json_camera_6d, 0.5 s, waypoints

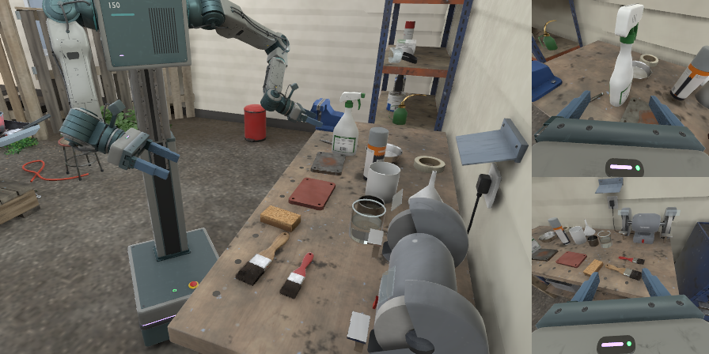R -227 -28 834, 90 40 16, -5 47 -88, 77. L 209 -239 1482, 90 33 27, 10 46 -88, 107. Camera 633, 0 -89 -47
{"right": {"position": [-0.227, -0.028, 0.834], "rotation": [0.426, -0.789, -0.443, -0.055, 0.466, -0.883], "gripper": 0.077}, "left": {"position": [0.209, -0.239, 1.482], "rotation": [0.415, -0.824, -0.386, 0.097, 0.462, -0.882], "gripper": 0.107}}

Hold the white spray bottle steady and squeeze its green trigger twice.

{"done": true}
